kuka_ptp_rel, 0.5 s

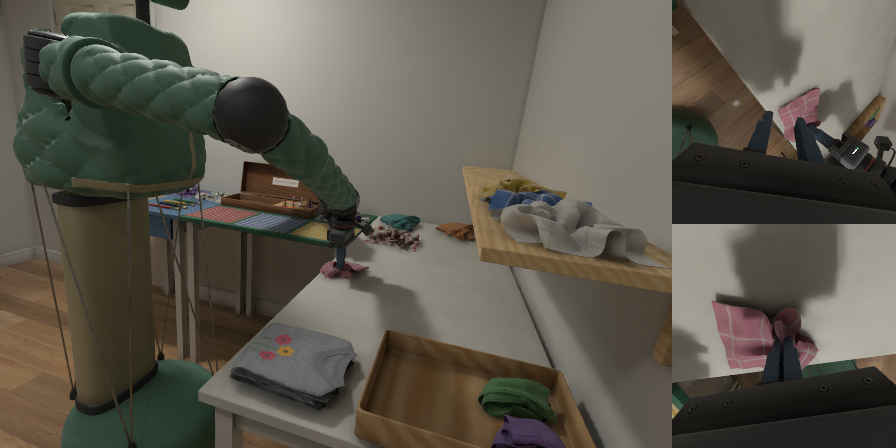R joints 84 13 -113 100 -101 62 90, 643 149 815, 0 8 -100, 0 -100 -8, 3. L joints 12 72 -40 131 -132 47 104, 576 309 867, 46 -38 -80, 59 -54 60, 31. Torso joints 750. Base. Camera 931 -849 1213, -29 92 -25, 94 32 8

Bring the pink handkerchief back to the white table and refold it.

R: PTP_REL {A1 -0.38, A2 1.03, A3 0.19, A4 1.64, A5 -1.25, A6 -1.36, A7 0.90}
R: GRIP(0.0)
L: PTP_REL {A1 -13.15, A2 -4.64, A3 5.85, A4 3.19, A5 -24.18, A6 -2.72, A7 22.91}
L: GRIP(34.0)
